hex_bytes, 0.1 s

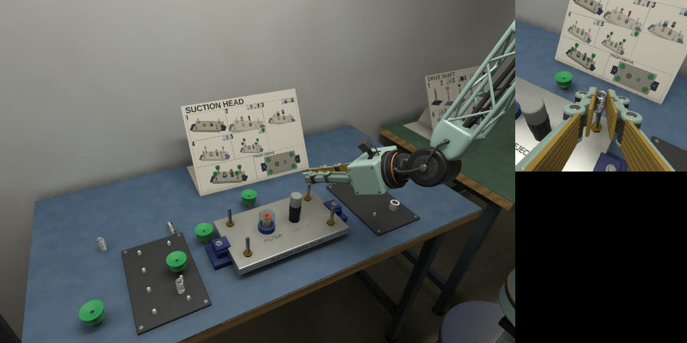R 168 565 794, -63 50 59, 68 0 73, 16. Base. Camera 707, 0 57 82, 100 -1 0

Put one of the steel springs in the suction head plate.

7BF7FC825800800800F36800800800
